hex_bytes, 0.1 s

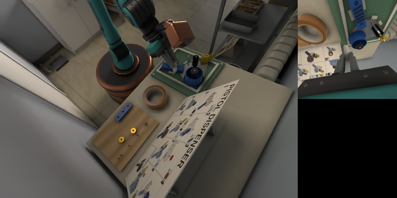R 16 452 396, 44 83 -34, 60 1 80, 14. Camera 605, -17 87 47, 98 19 0

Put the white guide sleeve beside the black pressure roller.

7E392F7E97E28047BCFFF
